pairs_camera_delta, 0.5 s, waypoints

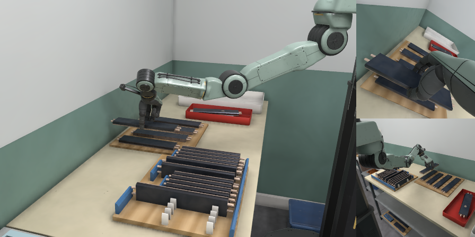R -143 19 1490, -17 91 37, 31 -31 90, 55, tips 19 18 149, 30 92 150, 8 92 150, -14 51 67. Base. Camera 1443, 2 -94 -33

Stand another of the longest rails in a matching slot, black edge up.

position x=+0 y=-20 z=-7 grip=-15 thumb thumb_x=+1 thumb_y=+18 thumb_z=-3 index index_x=-1 index_y=-10 index_z=-1 middle middle_x=+0 middle_y=-10 middle_z=-2 ring ring_x=+0 ring_y=+1 ring_z=+0 | base forward=+0 left=+0 turn_left=+0.0
